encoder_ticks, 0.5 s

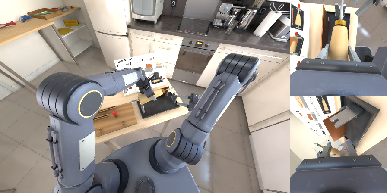R joints 41 32 -37 116 70 88 -54, 335 -384 885, 71 63 -33, -48 9 -87, 48. L joints -55 50 -17 85 25 44 116, 404 -209 937, 0 -43 -90, -100 1 0, 60. Torso joints 471. Base. Camera 42 -28 1475, 55 -20 -81, -34 -94 0
2511,2413,1628,3365,2844,3049,1429,48,1423,2619,1857,3019,2329,2554,3368,60,471,0,0,2048

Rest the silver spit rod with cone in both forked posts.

2555,2499,1686,3311,2913,3068,1294,48,1377,2782,1841,2861,2314,2584,3458,50,471,0,0,2048
